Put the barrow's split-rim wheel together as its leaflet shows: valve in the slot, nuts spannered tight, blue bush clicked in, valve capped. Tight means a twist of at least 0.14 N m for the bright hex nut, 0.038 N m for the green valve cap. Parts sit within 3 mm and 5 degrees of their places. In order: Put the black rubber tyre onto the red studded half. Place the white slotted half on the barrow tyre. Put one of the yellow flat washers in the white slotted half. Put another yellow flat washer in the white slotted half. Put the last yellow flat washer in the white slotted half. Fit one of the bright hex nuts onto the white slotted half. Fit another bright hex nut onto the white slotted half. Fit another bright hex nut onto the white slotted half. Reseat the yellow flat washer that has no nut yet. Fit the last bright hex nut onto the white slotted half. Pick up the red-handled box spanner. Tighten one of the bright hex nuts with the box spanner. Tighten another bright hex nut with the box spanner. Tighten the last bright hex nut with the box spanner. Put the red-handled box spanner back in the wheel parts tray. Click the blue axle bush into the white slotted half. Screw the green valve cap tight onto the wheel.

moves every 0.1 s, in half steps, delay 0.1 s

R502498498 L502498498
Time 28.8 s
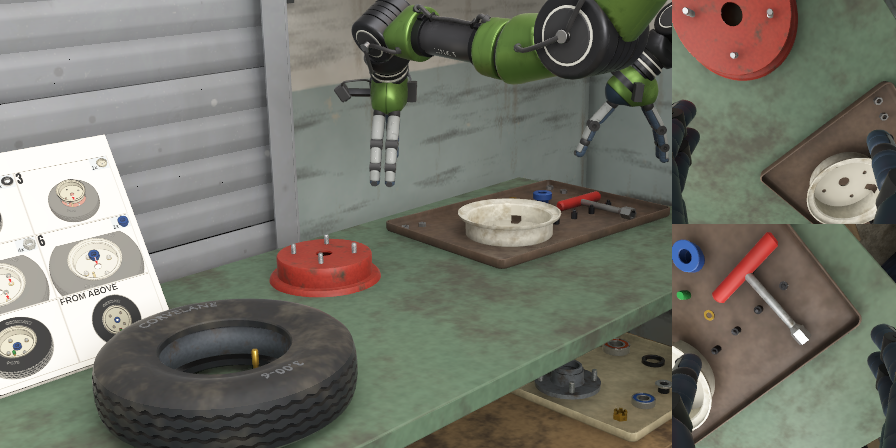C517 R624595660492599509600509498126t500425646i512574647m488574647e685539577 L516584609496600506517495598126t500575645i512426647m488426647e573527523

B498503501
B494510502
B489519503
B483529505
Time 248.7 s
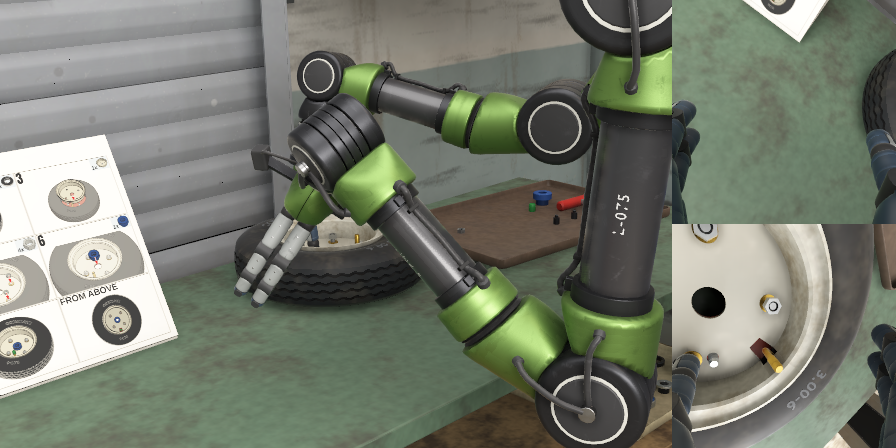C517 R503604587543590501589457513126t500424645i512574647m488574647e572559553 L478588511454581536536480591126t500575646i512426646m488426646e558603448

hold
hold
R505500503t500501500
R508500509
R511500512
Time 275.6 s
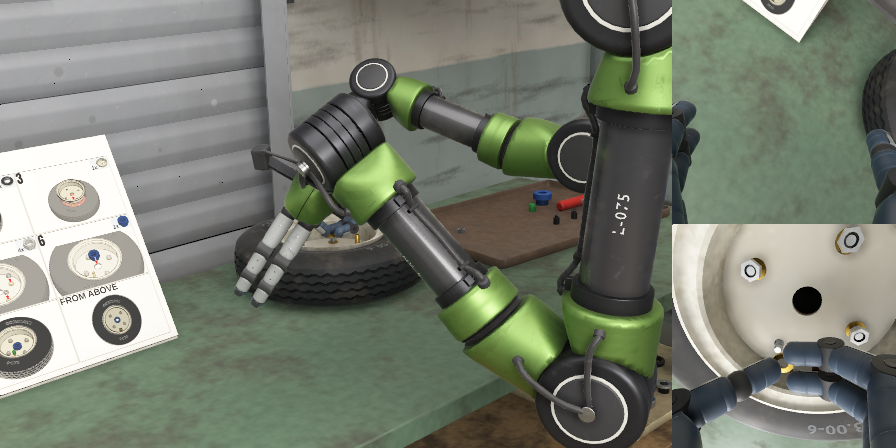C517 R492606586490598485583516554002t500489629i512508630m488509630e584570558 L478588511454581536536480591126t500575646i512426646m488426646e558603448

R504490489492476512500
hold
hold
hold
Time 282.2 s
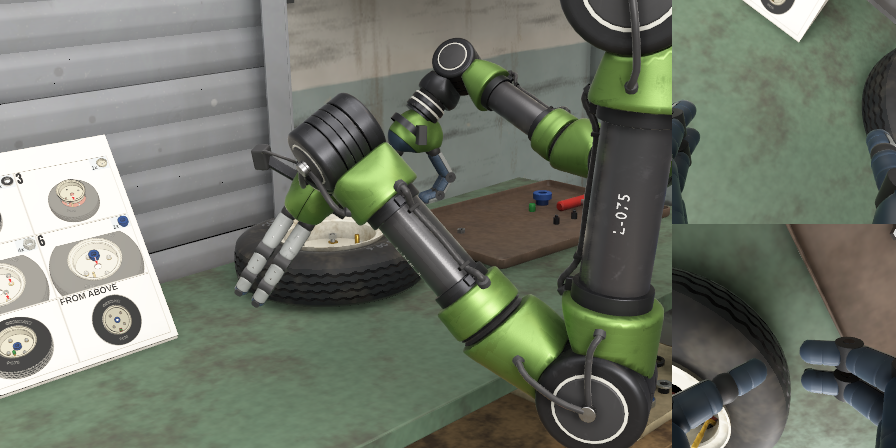C517 R529605624495600492599506514022t500480629i512519631m488519630e603578568 L479588511454581536536480591126t500575646i512426646m488426646e558603448

R600562598512546491500
R584558581511540492500
R556540552507526494500
R530522526
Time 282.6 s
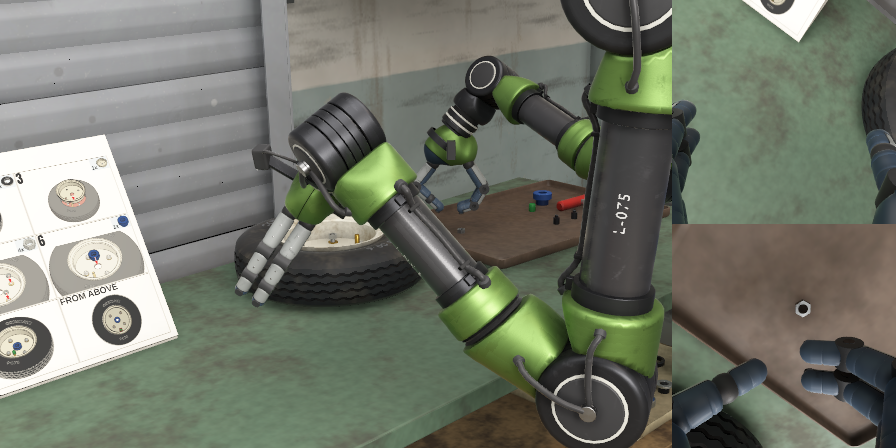C517 R546615640499600498599501488022t500480629i512519631m488519630e611581570 L479588511454581536536480591126t500575646i512426646m488426646e558603448

hold
R502500502502502500500
hold
hold
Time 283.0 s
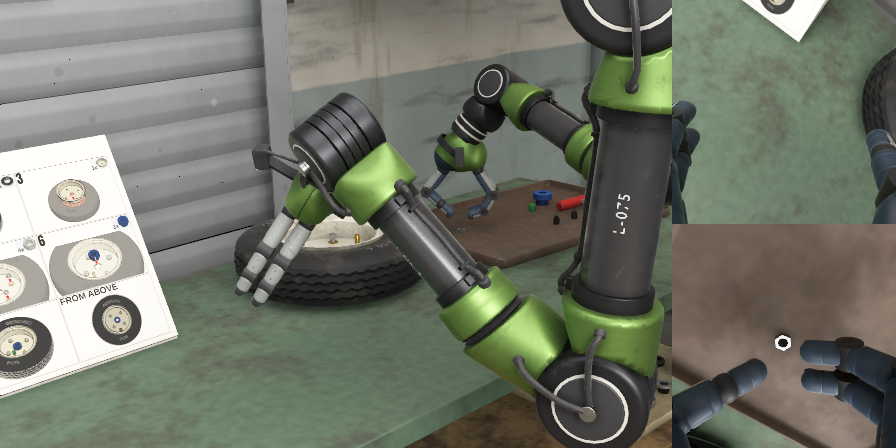C517 R549618644500600500598500482022t500480629i512519631m488519630e612582570 L479588511454581536536480591126t500575646i512426646m488426646e558603448

R500514502
R501528504
R501538504
R500536502
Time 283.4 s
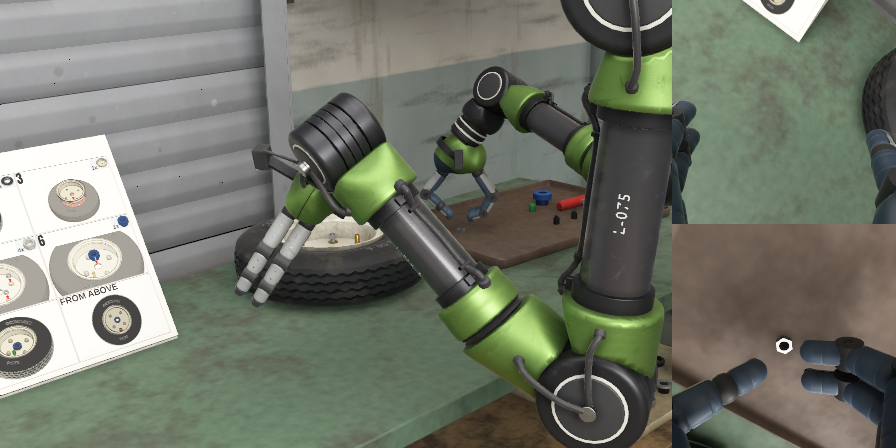C517 R549620645500600500598500481022t500480629i512519631m488519630e612582570 L479588511454581536536480591126t500575646i512426646m488426646e558603448

R500528500
R502520498
R500512498
hold
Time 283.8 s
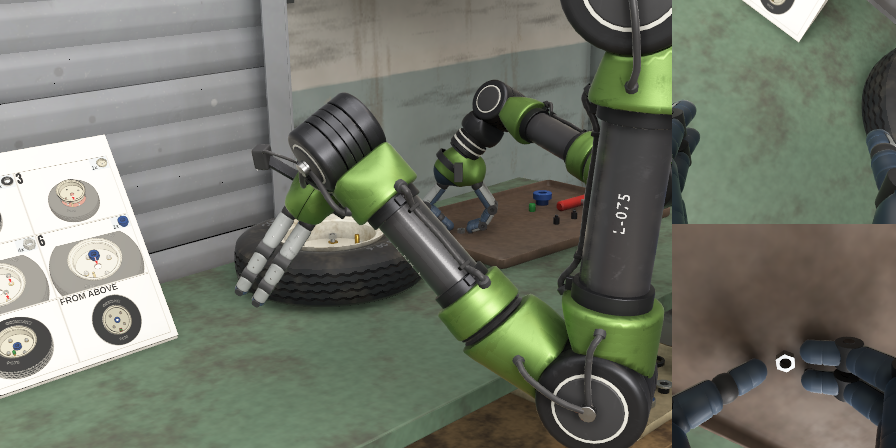C517 R549625645500600500598500482022t500480629i512519631m488519630e613582570 L479588511454581536536480591126t500575646i512426646m488426646e558603448

hold
Rt500500501
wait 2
Rt500504501i500495500m500495500
hold
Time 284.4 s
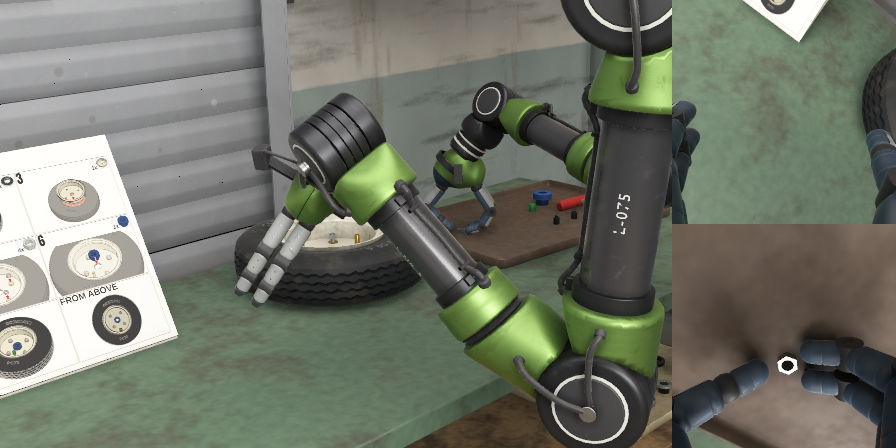C517 R549625645500600500598500481021t500481629i512519631m488519630e613582570 L479588511454581536536480591126t500575646i512426646m488426646e558603448

Rt500504501i500495500
Rt500504501i500495500m500495500
Rt500504501i500495500m500495500
Rt500504501i500495500m500495500
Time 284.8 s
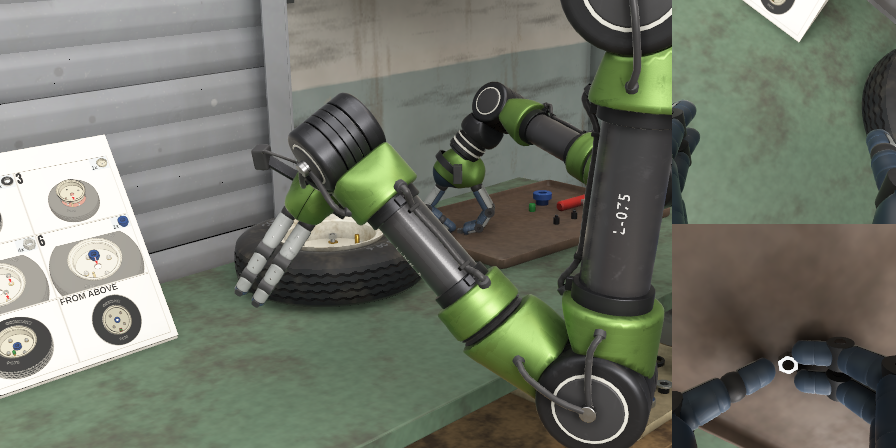C517 R549625645500600500598500482010t500486629i512513631m488513630e613582570 L479588511454581536536480591126t500575646i512426646m488426646e558603448

Rt500504500i500495500m500495500
Rt500504500i500495500m500495500
Rt500499500i500495500m500495500
Rt500500501i500499499m500499499
Rt500501500
hold
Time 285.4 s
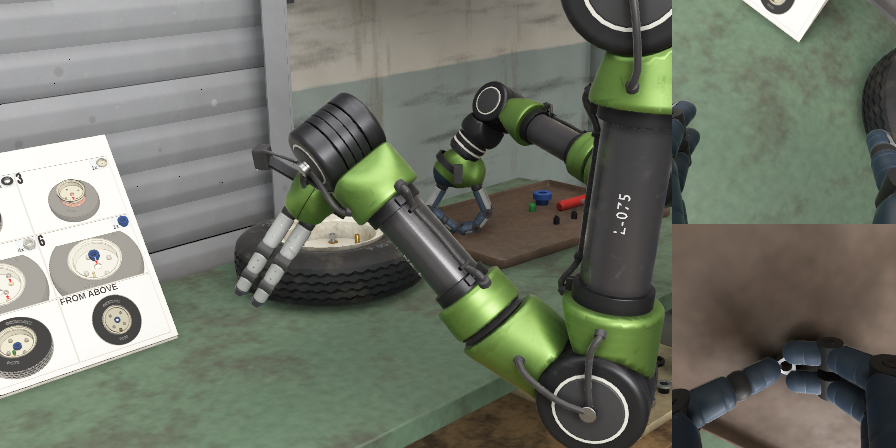C517 R549625645500600500598500481002t500489629i512509631m488508631e613582570 L479588511454581536536480591126t500575646i512426646m488426646e558603448

R504498499
R504488499
R501474496
R494456491498498500500
R478438474496498499500t500501499
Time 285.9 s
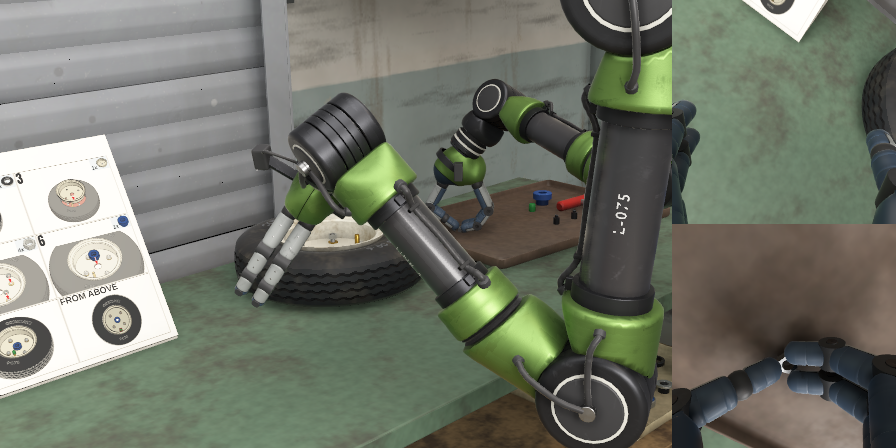C517 R549623645500600500598500482002t500490629i512509631m488509631e613582570 L479588512454581536536480591126t500575646i512426646m488426646e558603448

R457426452491498496500i500498499
R433422426489500494500
R412424402486500493500
R397432387484500493500
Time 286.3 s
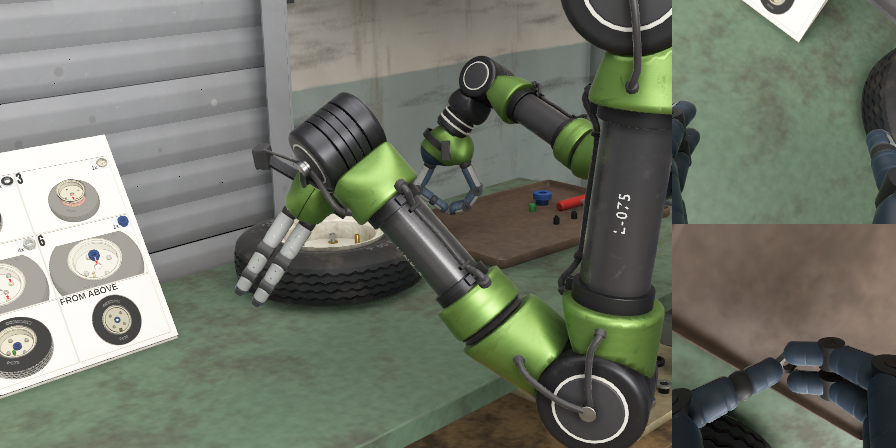C517 R542612637502600496598497482001t500490629i512509631m488509631e609580570 L479588511454581536536480591126t500575646i512426646m488426646e558603448

R388444376484498493500
R383456371484498493500
R380466368483498495500
R380474368483498495500
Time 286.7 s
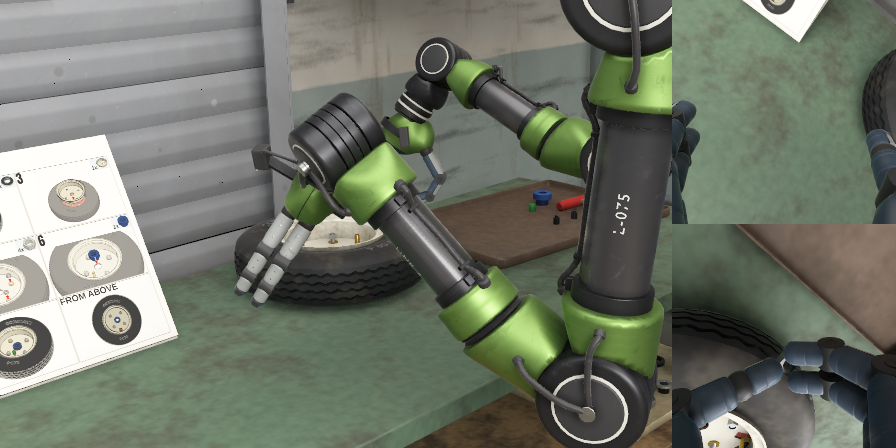C517 R524604618506599487598492484001t500490629i512508630m488509631e598576566 L479588511454581536536480591126t500575646i512426646m488426646e558603448

R380482368483500495500
R383492369484500493500
R385502371484500493500
R399514386487498495500
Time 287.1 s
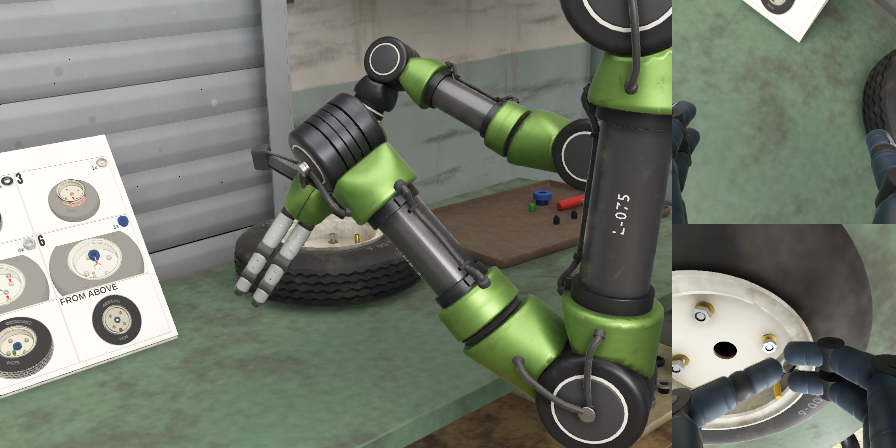C517 R505601597510597478598487485001t500490629i512508630m488509631e587571561 L479588511454581536536480591126t500575646i512426646m488426646e558603448

R422526412489498498500
R452530445492500500500
R477522470
hold
